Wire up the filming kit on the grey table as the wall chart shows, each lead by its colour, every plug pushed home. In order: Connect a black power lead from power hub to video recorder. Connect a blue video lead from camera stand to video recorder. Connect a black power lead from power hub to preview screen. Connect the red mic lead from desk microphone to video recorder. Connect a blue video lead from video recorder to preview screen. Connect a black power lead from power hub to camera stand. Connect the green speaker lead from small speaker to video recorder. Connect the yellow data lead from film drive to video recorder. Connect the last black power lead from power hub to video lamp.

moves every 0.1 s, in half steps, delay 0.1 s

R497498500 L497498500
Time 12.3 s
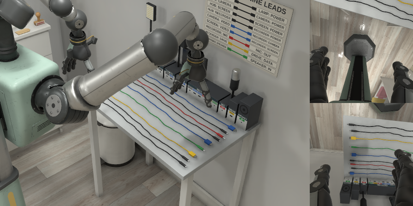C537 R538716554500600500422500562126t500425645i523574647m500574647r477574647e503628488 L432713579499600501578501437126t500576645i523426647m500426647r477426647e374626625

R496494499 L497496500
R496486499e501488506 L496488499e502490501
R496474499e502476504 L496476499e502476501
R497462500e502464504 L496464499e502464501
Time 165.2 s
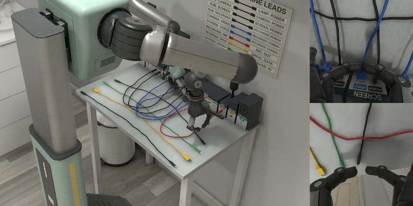C537 R552767565520598491576490564014t500483629i523603629m500515630r477603629e568661516 L532774645515599497437512576000t500512629i523410638m500494631r477410638e460667671

L500490500487498510500
L498486499484498513500
L497486497484498513500
L494486498486498513500
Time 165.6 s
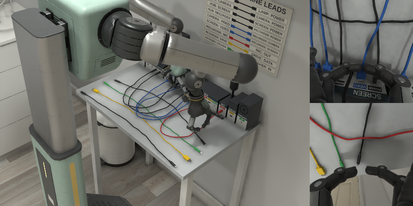C537 R553767566520598491576490564014t500483629i523603629m500515630r477603629e568661515 L532772644507599487434514574000t500512630i523410638m500494632r477410638e462666669

L493486495486498513500
L493486497484498513500
L493488497486498512500
L494492498492500508500
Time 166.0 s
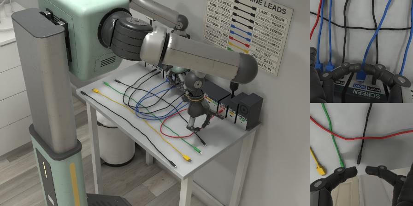C537 R552767565520598491576490564014t500483629i523603629m500515630r477603629e568661515 L531769644497597476432516571000t500512630i523410638m500494632r477410638e466665666

L496496498
hold
hold
L496506498509498493500
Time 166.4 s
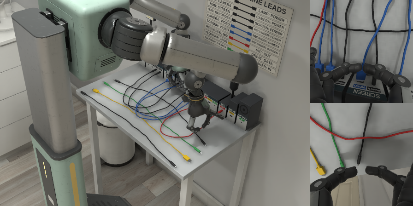C537 R552767565520598491576490564014t500483629i523603629m500515630r477603629e568661515 L530769643496597475432516572000t500512630i523410638m500494632r477410638e467665665

L496512498522494485500
L495514496525494482500
L497512497523494482500
L499506497514496488500
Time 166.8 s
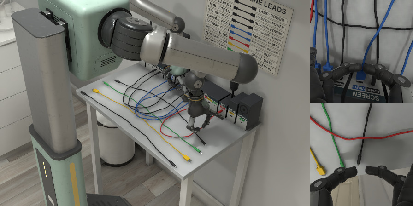C537 R552767565520598491576490564014t500483629i523603629m500515630r477603629e568661515 L531772643508599491430512571000t500512630i523410638m500494632r477410638e461667669

hold
hold
hold
L497502501502500494500
